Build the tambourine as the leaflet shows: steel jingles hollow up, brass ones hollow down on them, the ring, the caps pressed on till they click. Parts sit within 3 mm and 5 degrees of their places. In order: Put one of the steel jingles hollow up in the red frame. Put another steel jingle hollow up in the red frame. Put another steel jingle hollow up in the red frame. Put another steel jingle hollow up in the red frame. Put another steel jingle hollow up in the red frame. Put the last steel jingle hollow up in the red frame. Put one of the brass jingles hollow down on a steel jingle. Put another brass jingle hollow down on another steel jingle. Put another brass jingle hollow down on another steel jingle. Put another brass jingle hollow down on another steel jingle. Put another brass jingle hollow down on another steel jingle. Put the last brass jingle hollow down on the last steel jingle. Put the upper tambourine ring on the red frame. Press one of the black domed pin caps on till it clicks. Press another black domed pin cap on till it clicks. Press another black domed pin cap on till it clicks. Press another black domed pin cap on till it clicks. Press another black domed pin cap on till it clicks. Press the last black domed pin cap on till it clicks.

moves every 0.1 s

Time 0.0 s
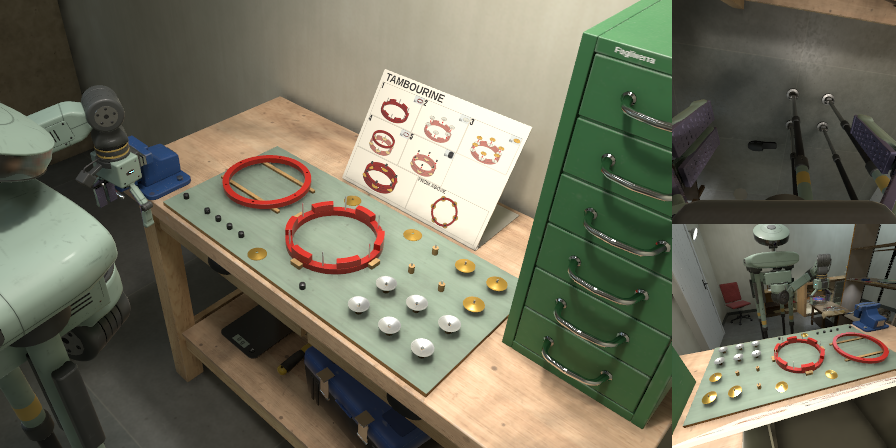C538 R393703509500600500581500442120e319666463

hold
B505499497
B516496491
B531492483
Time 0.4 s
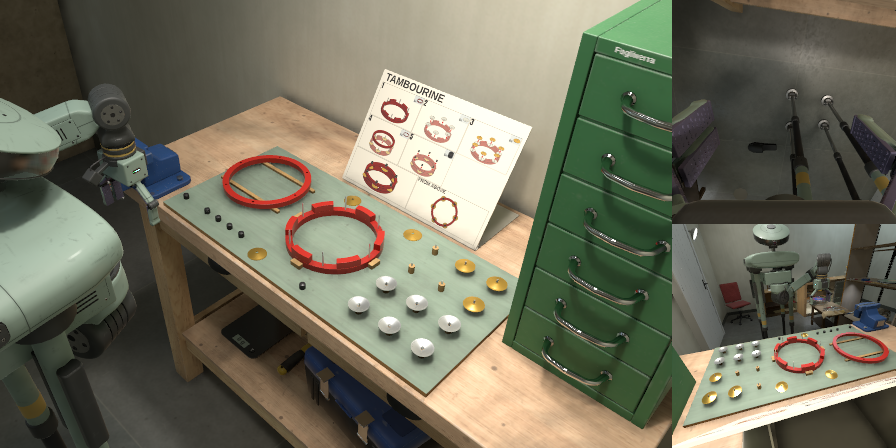C538 R398702511500600500580500440120e322666465

B544489475
B552487471
B553486470
B549487472
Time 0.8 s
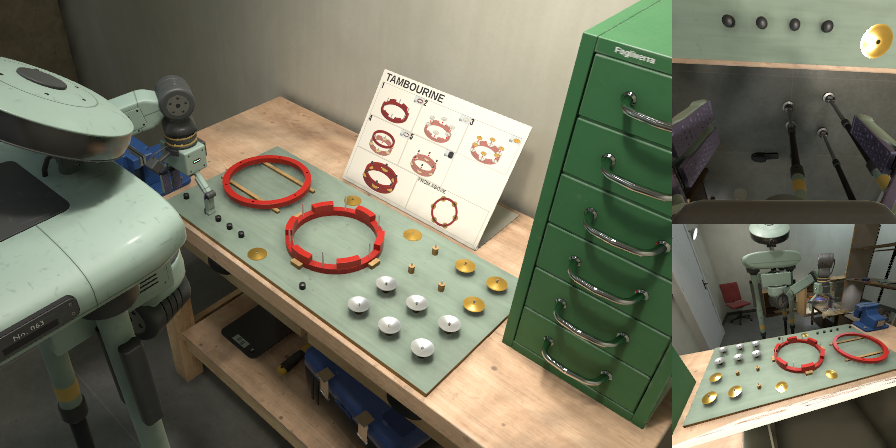C538 R427703523500600500575500433120e346666482

B540490477
B527494485
B511497493
hold
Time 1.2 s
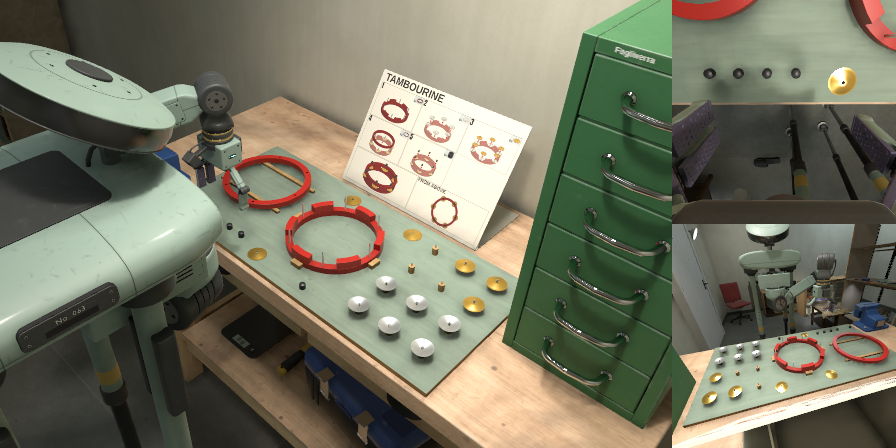C538 R441703527500600500572500430120e361666492

hold
hold
hold
hold
hold
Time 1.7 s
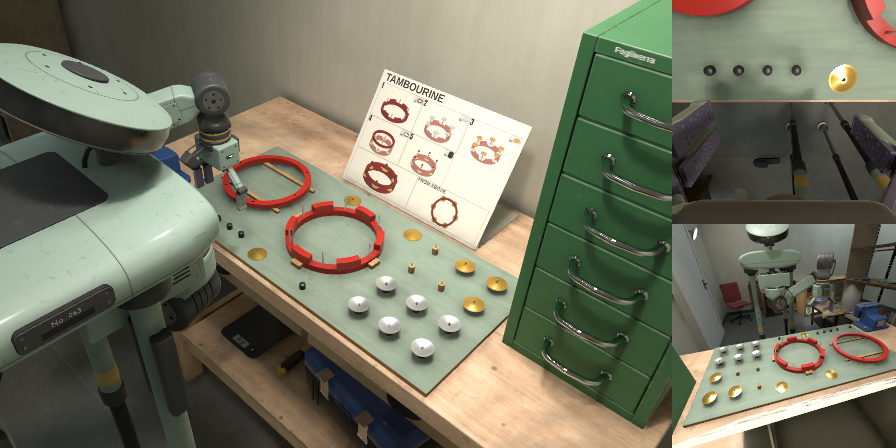C538 R440703526500600500572500431120e361666491

R507501494500500500460
R516501486500500500460
R527501477500500500460
R535502470500500500460
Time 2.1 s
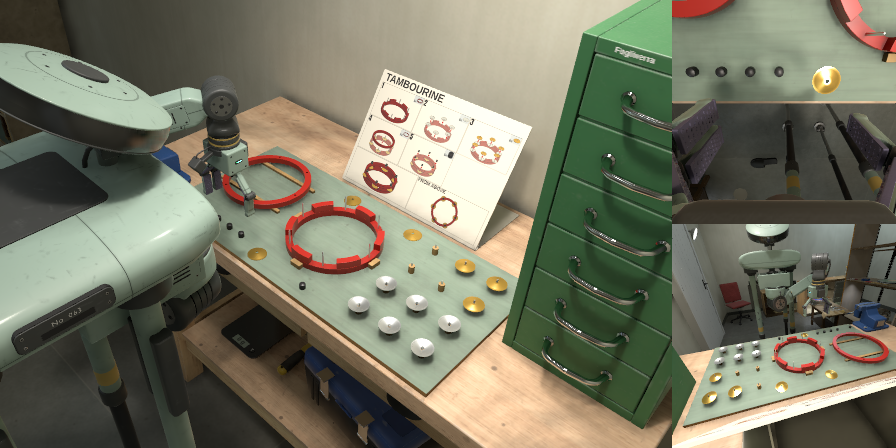C538 R447703520500600500572500431111e364664494

R538503468500500500460e523491524
R540503466500500500460e528493529
R541503466499500499460e534497534
R540502466499500499500e540500537
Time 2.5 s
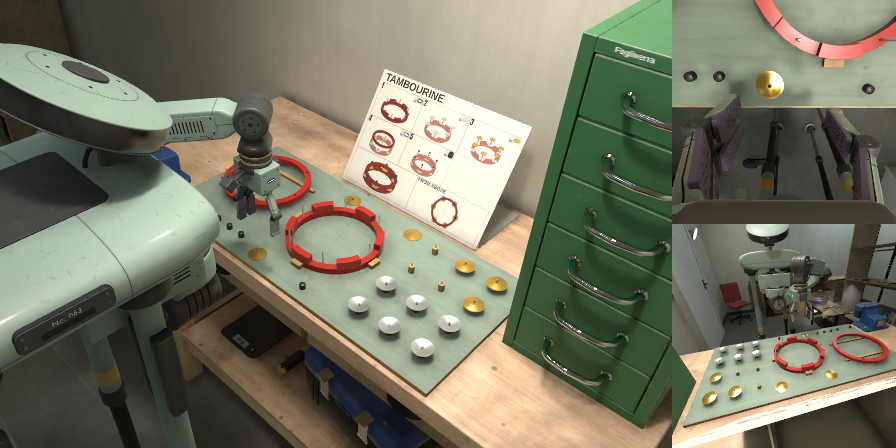C538 R465704506499600500572501431075e376660506

R540502466e545496534
R540503466e550494530
R540503465e558501532
R541503465e564503530
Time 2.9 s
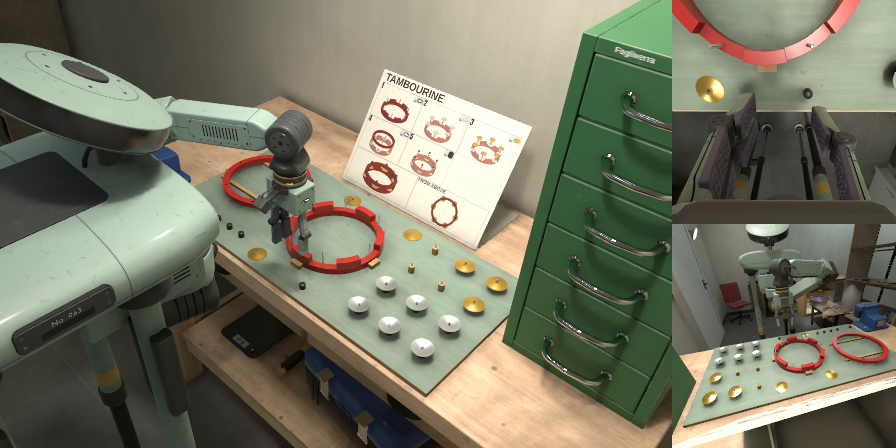C538 R482705491499600500572501431054e399658521

R542503466e567503523
R541503466e567504517
R540502466e568505511
R541502465e570506506
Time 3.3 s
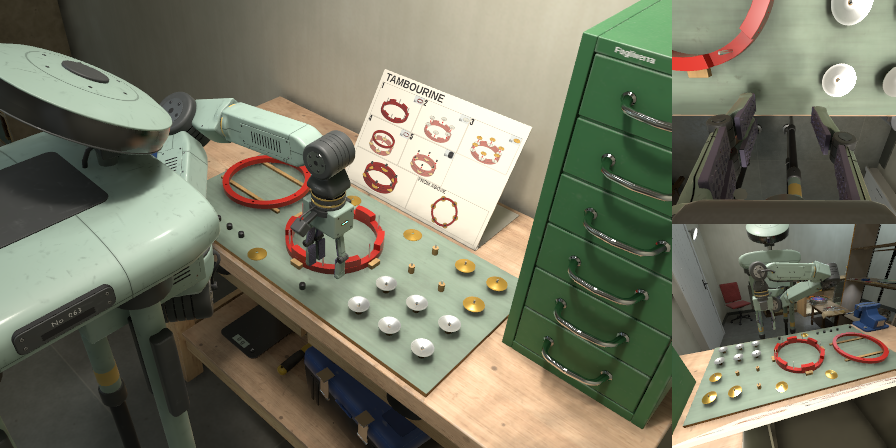C538 R501707476499600500572501431054e429658529

R540503466e564503498
R541503465e565507493
R540503466e559504487
R541503466e559506483
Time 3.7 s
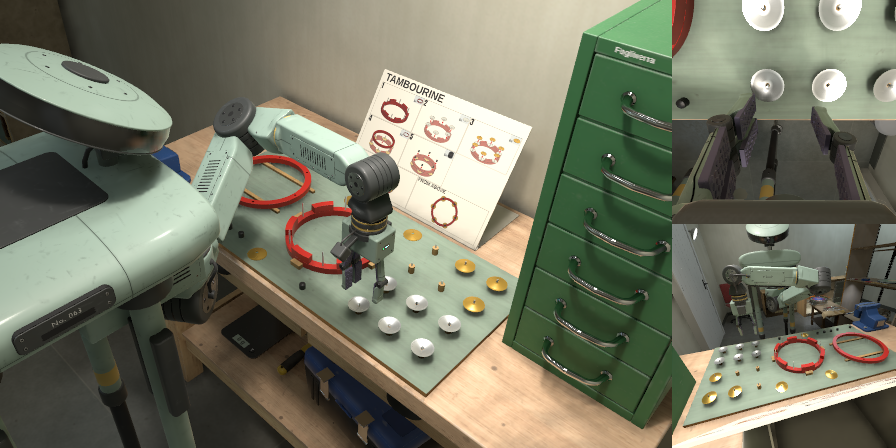C538 R518708461499600500572501431054e458660526

R540502467e556510481
R540503466
R540505467500499499500
R536506471
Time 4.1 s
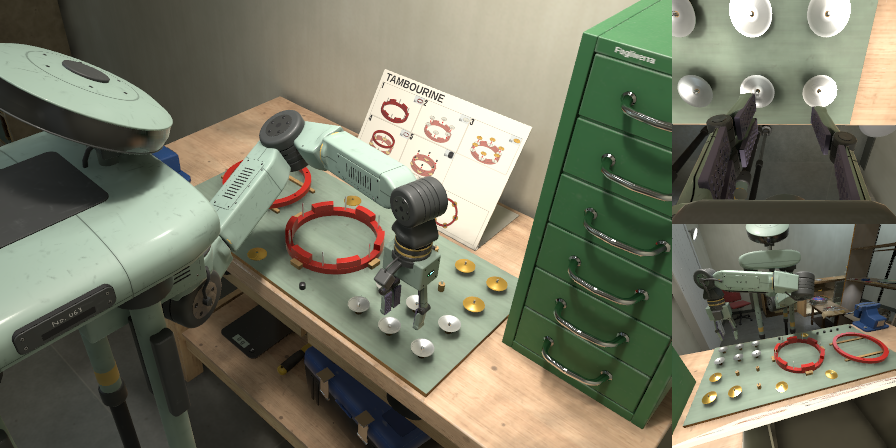C538 R536710446499600500572501431054e481662516

R524510480
R513513490
R506509497
hold
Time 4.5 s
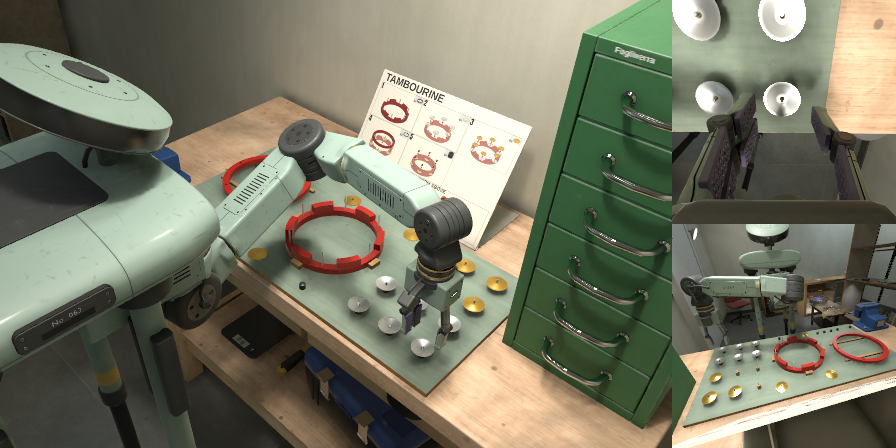C538 R543714441499600500573501431054e488663511

hold
hold
R499506502
R499513503
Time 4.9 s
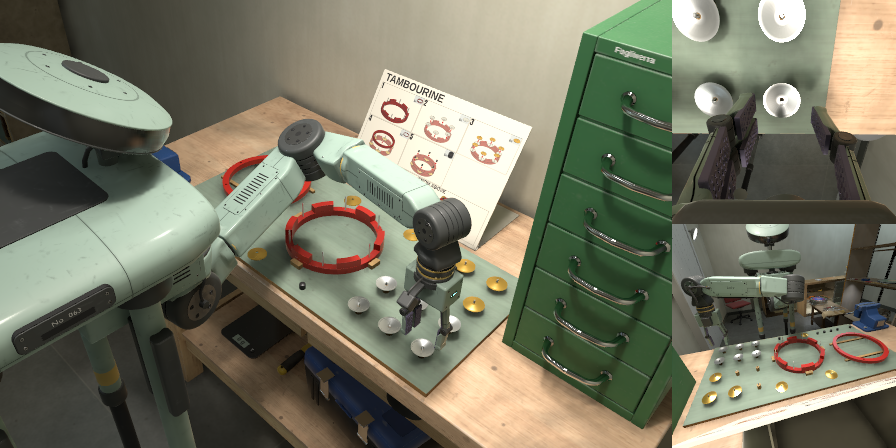C538 R543715441500600500573500431054e488663511

R500516502
R500515500
R500513500
R500509500
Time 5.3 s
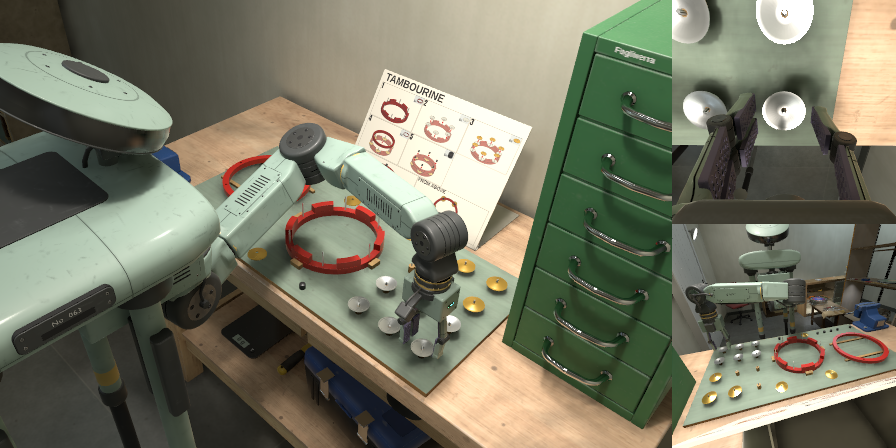C538 R543721441500600500573500431054e488666513

R500504500
R500501500
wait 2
R500500500500500500486
hold
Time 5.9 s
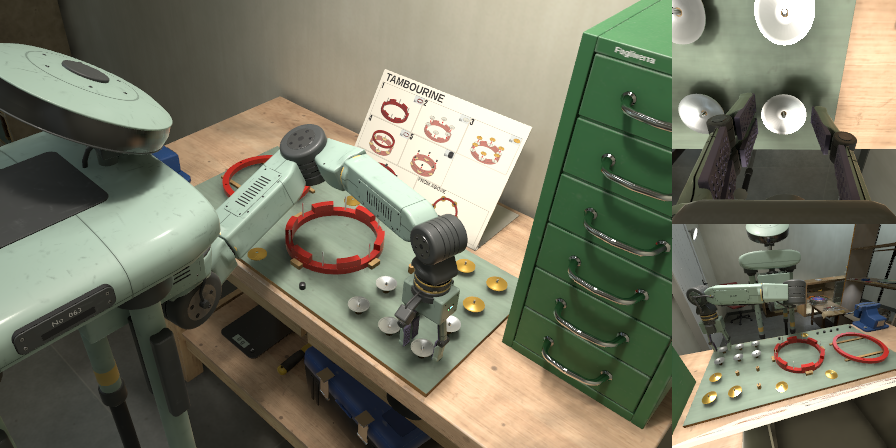C538 R543723441500600500573500431054e488667513

hold
hold
hold
hold
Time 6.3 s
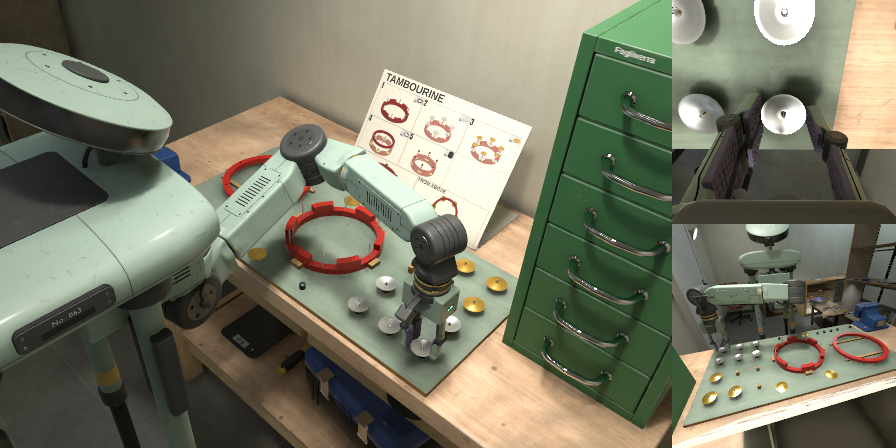C538 R543723441500600500573500431043e488667513

R500495500
R500488500
R499481504
R497476510
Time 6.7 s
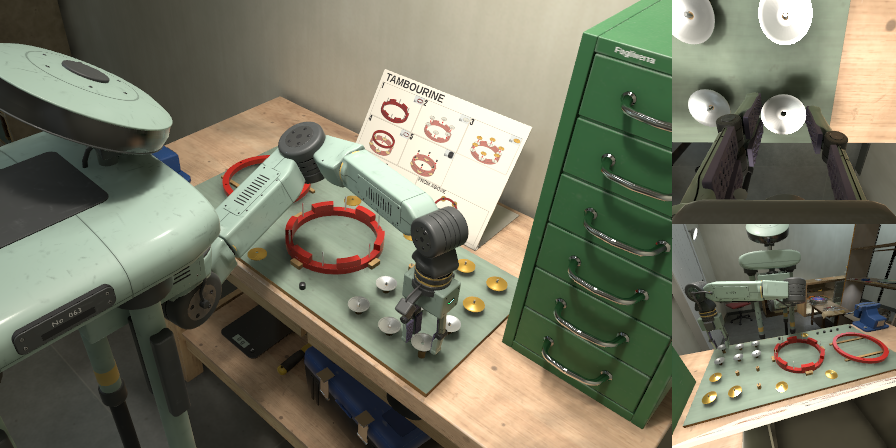C538 R543718442500600500573500431043e487665513

R494478518
R491483528
R488490537
R486495543
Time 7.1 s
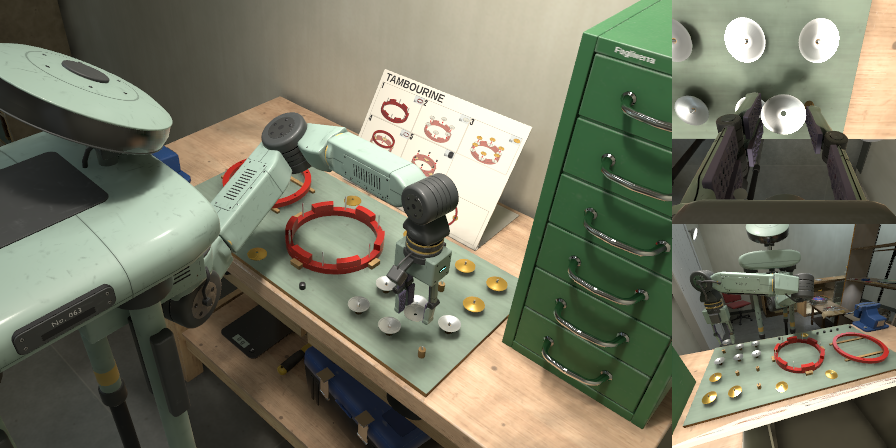C538 R539710454500600500573500431043e478664519

R485499545
R485500546
R485500547
R485500547
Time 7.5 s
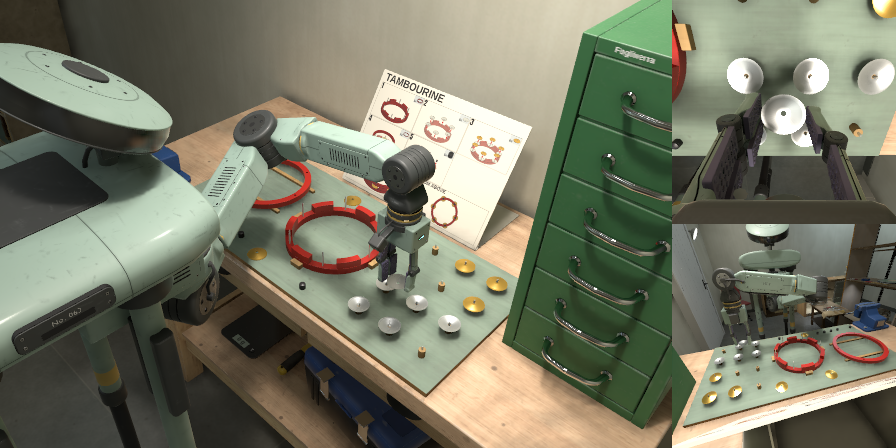C538 R532709474500600500573500431043e462668528

R484500547
R484500547e464505511
R485501546e462493505
R486501544e465492503
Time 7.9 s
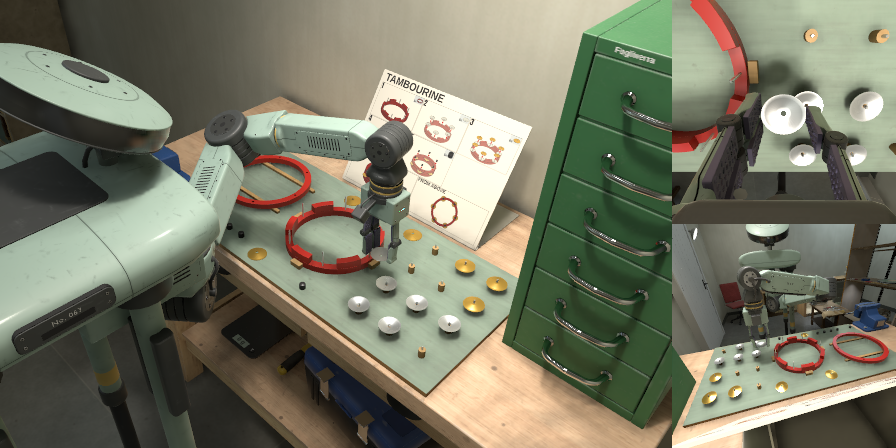C538 R525710495500600500573500431043e445669533

R489503535e475500503
R493506523
R496506513
R498503504
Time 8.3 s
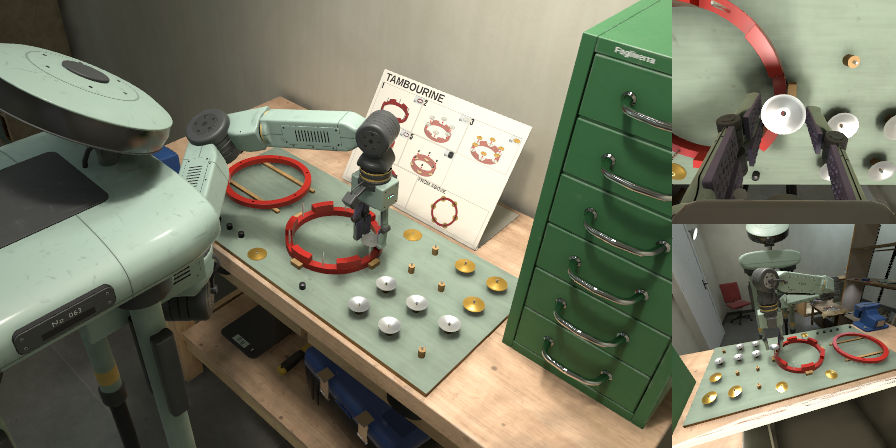C538 R521712506500600500573500431043e438671534

hold
hold
hold
R500502500
R500504501
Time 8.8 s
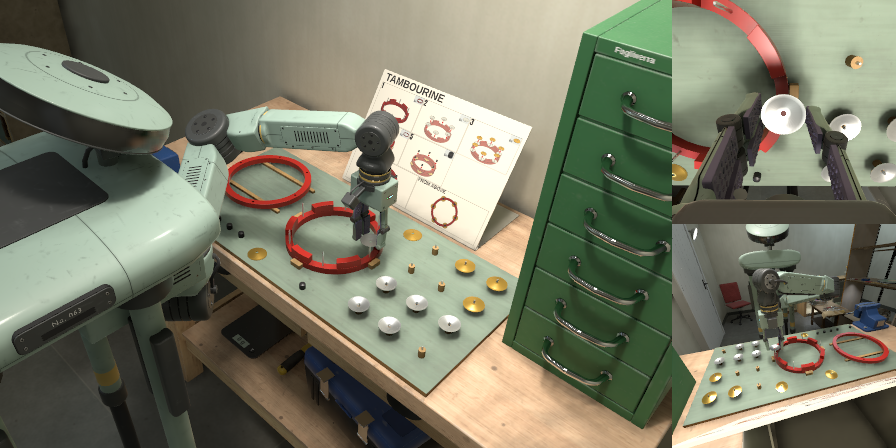C538 R521712506500600500573500431043e437671534

R500507501
R500509501
R500513500
R500517500
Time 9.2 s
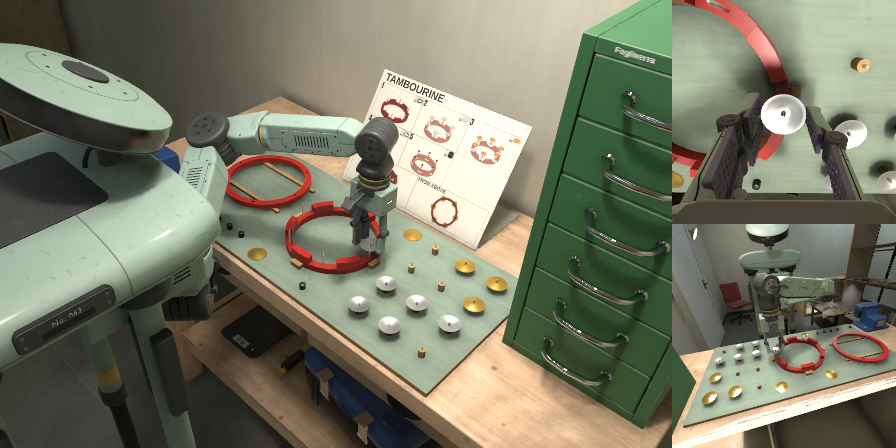C538 R521716506500600500573500431043e437673535

R500517500
R500514500
R500510500
R500506500
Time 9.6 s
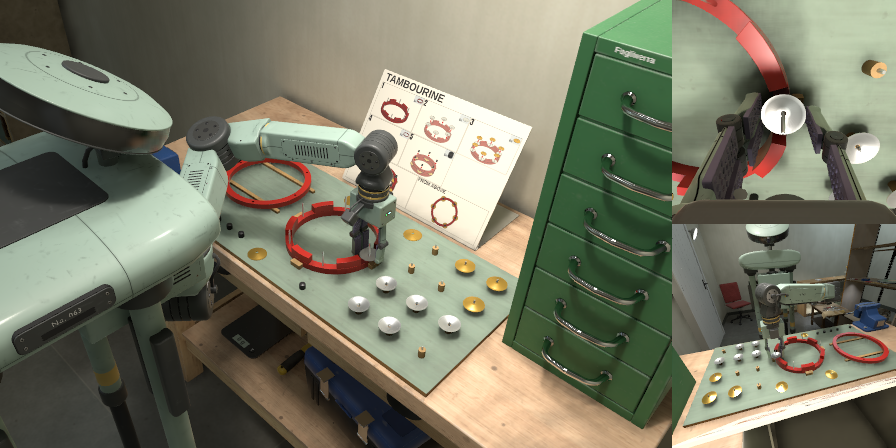C538 R521723506500600500573500431043e437676535

hold
hold
hold
hold
R500500500500500500511
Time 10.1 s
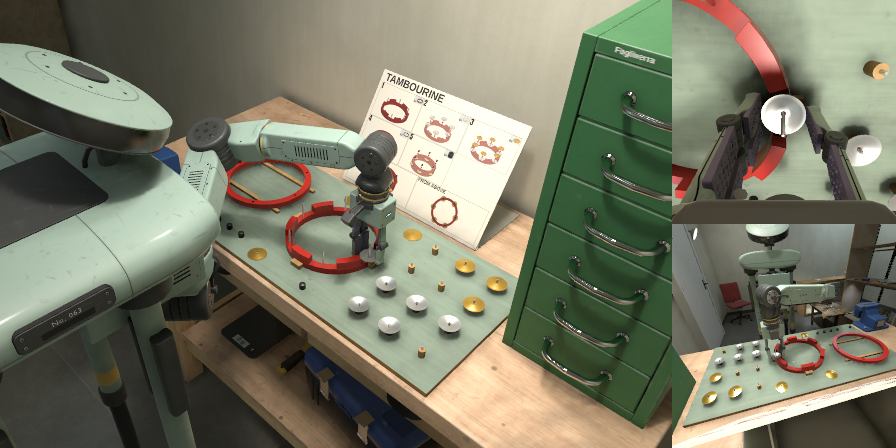C538 R521723506500600500573500431043e436676535

hold
hold
hold
hold
hold
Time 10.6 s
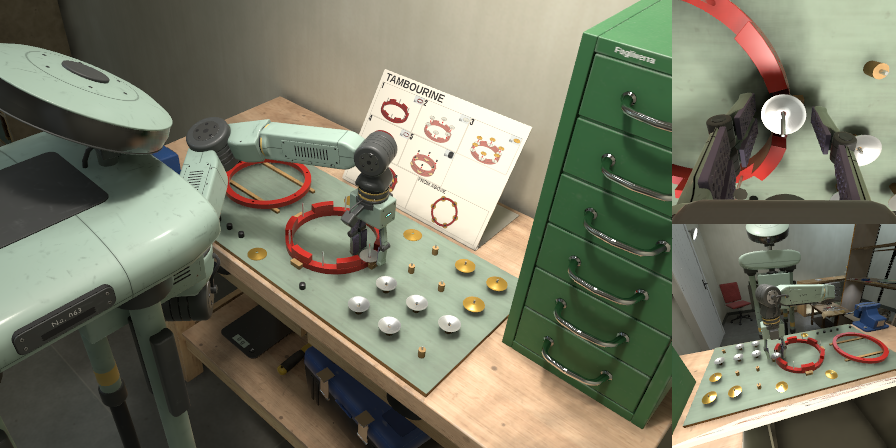C538 R521723506500600500573500431054e436676535

R500495500
R500487500
R502479497
R505475492
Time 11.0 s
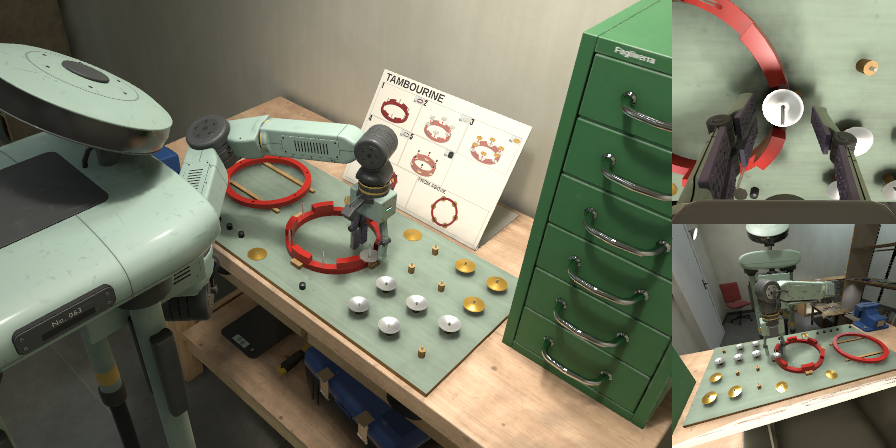C538 R521718506500600500573500431054e437674535

R511477485
R517483477
R523489468
R527495463
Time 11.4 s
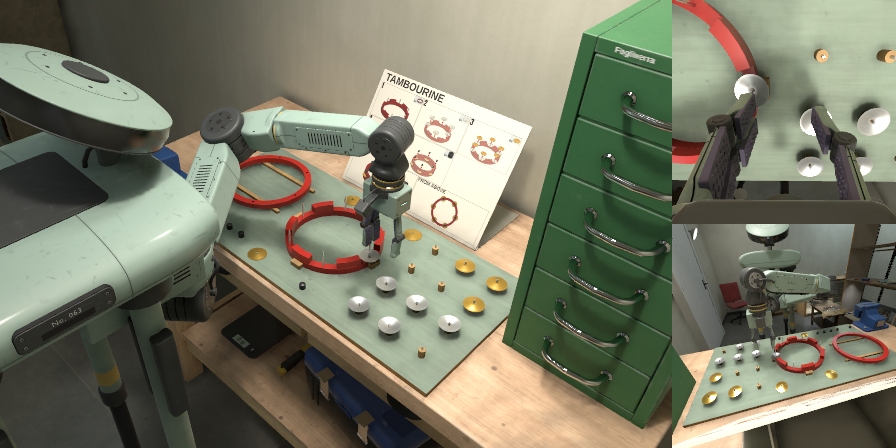C538 R528710496500600500573500431054e448668532

R529498460
R529500460
R529500460
R530500459
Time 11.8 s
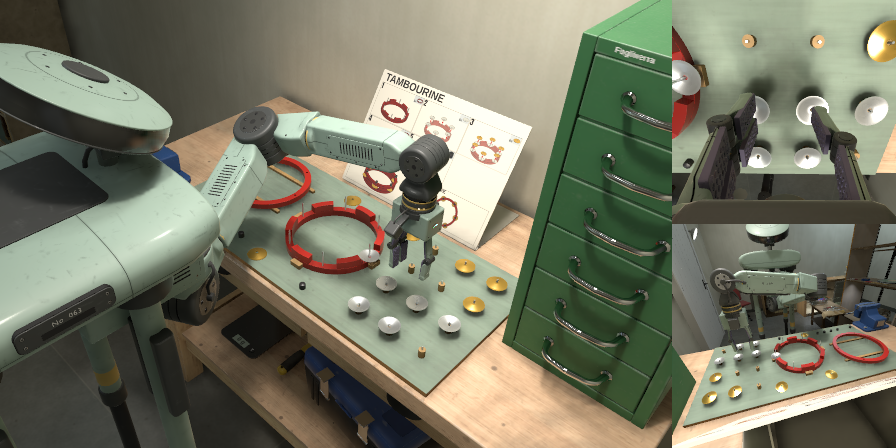C538 R542709479499600500573501431054e466664525

R529502459
R527504462
R525509466
R520516474
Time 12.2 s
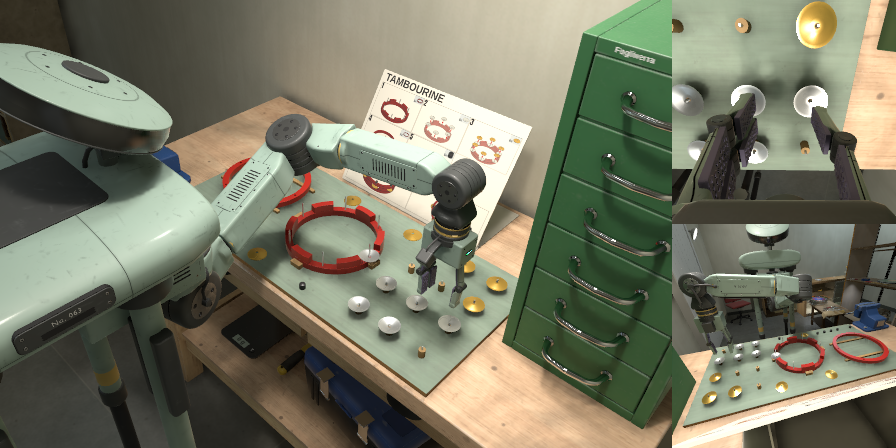C538 R554711462499600501573501431054e483664515

R514520482
R507521490
R503519496
R500514499
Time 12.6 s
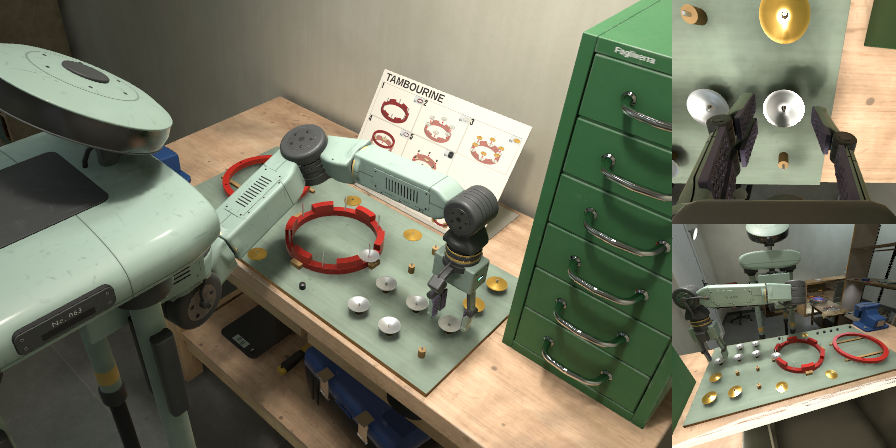C538 R558720457499600500573501431054e488667513

R500509500
R500504500
hold
hold
R500500500500500500486
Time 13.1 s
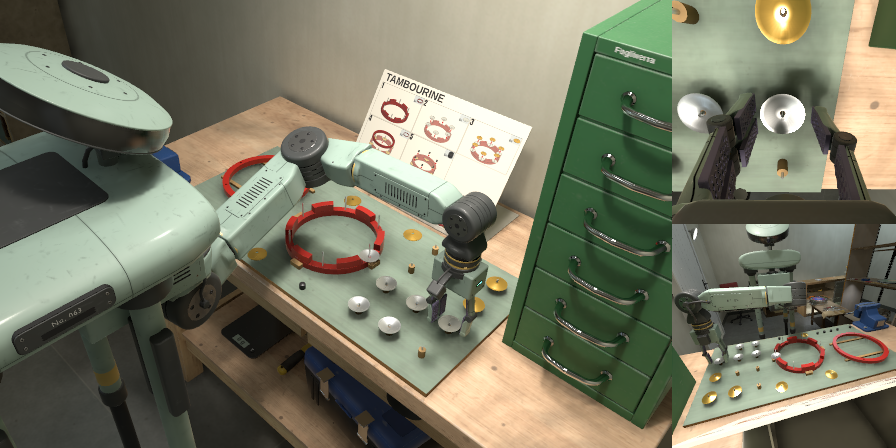C538 R558723456500600500573500431054e488669513

hold
hold
hold
hold
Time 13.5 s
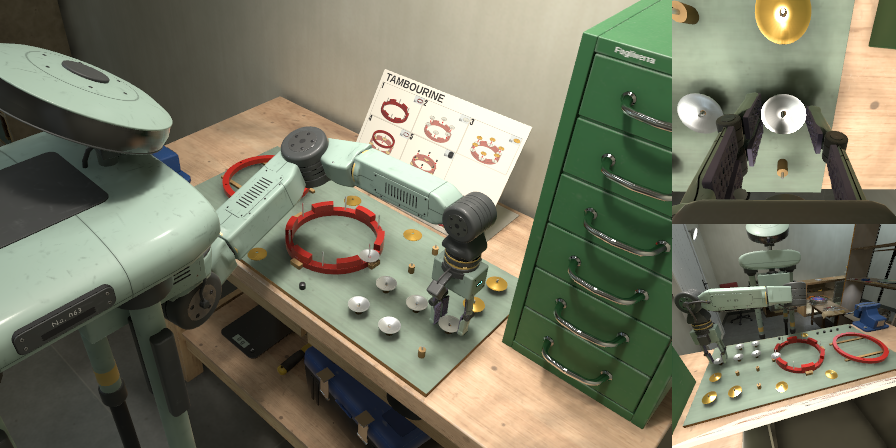C538 R558723457500600500573500431043e488669513

hold
R500498501
R499491501
R498482502
R494476507
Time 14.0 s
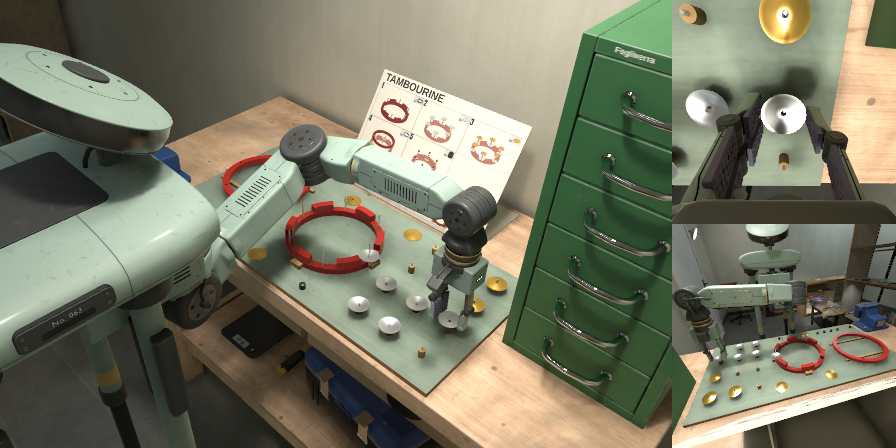C538 R558719457500600500573500431043e487667513

R489475514
R480480524
R473487532e466493520
R468494537
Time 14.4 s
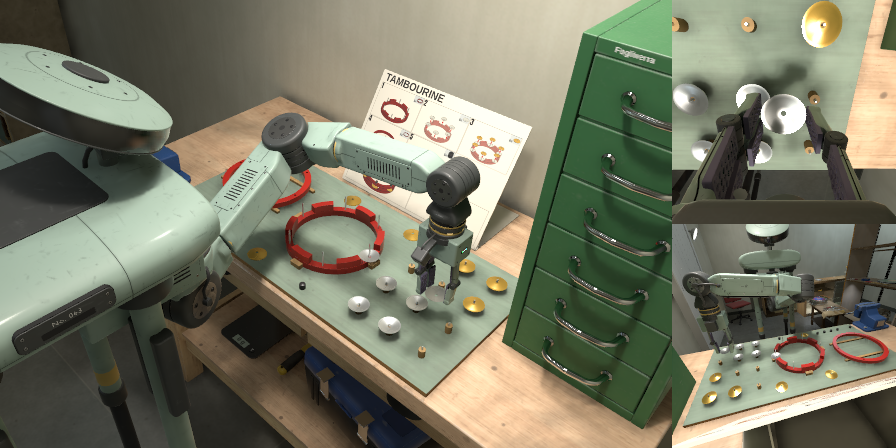C538 R549710467501600500573500431043e477663519

R466498540
R465500542
R464501542
R464501542
